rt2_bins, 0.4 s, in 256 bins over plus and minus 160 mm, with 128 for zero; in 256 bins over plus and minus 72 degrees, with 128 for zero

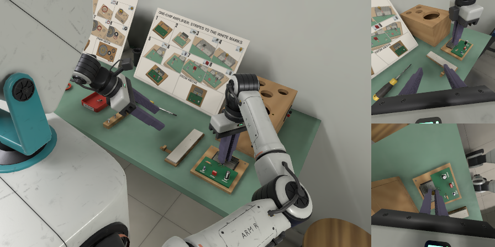R 555 -110 839, 0 0 -100, -90 44 0, 11. L 490 111 909, 57 -44 -70, -61 -79 0, 70. Base. Camera -27 -328 1469, 64 41 -65, 60 -79 9

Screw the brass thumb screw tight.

0 128 128 128 128 128 127 204 128 128 128 128 128 128 116 128 128 128
